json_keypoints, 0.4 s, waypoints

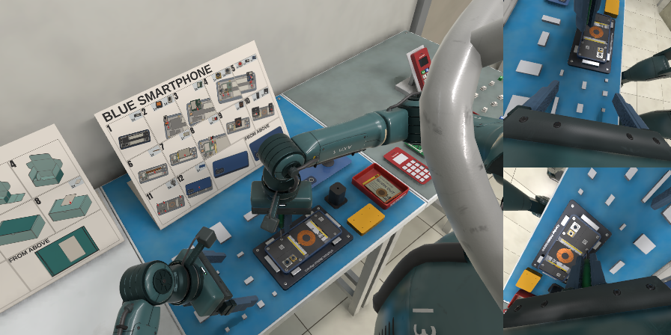R 396 -134 883, 0 0 -100, 80 60 0, 12. L 403 9 867, -16 -62 -76, -97 26 0, 100. Base. Camera 151 191 1525, 46 -48 -75, -77 -64 -7
{"right": {"points": [395.9, -134.0, 1003.2, 383.3, -143.5, 883.1, 409.2, -124.3, 883.2]}, "left": {"points": [422.4, 84.0, 958.8, 344.7, 24.7, 866.9, 460.6, -6.1, 867.1]}, "base": [0.0, 0.0, 0.000]}

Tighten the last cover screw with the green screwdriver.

{"right": {"points": [396.7, -133.8, 1000.1, 386.4, -133.5, 880.2, 406.4, -134.3, 880.1]}, "left": {"points": [422.8, 83.9, 958.7, 345.0, 24.6, 866.9, 460.9, -6.2, 866.9]}, "base": [0.1, 0.0, 0.000]}
